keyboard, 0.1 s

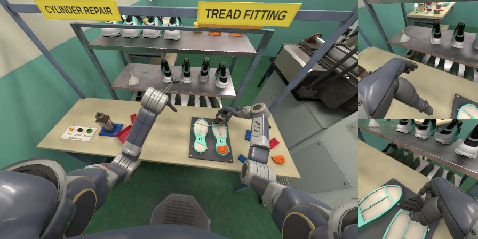R 255 610 474, -50 86 -11, -21 0 98, 23, tips 15 20 124, 15 73 126, 6 43 73, -10 40 65, -21 39 58. L -59 432 440, 38 87 32, 63 1 -77, 96, tips 15 12 123, 21 -106 124, 4 -106 125, -13 -107 122, -28 -104 102. Base. Camera 1506, 0 79 61, 100 0 0

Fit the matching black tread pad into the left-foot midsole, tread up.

R> a1 f3 e1 x2 L> a1
